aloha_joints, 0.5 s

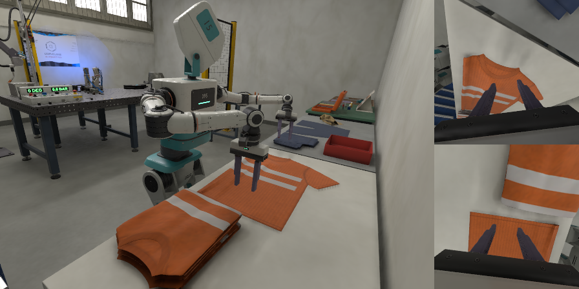R joints 87 44 -84 93 -92 93 -39, 497 -230 928, 0 0 -100, -100 4 0, 59. L joints 35 75 -26 72 109 -90 -67, 452 478 930, 18 -53 -83, 86 50 -13, 60. Torso joints 357. Base. Camera 772 -935 1349, -47 82 -34, 86 51 5
[0.615, 1.315, -0.458, 1.265, 1.901, -1.572, -1.161, 0.46, 1.513, 0.772, -1.474, 1.632, -1.609, 1.627, -0.676, 0.46, 0.357, 0.000, 0.000, 0.000]

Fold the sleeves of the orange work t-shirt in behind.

[0.994, 1.069, -0.772, 1.195, 1.605, -1.697, -1.258, 0.46, 1.512, 0.773, -1.474, 1.631, -1.609, 1.625, -0.677, 0.46, 0.357, 0.000, 0.000, 0.000]
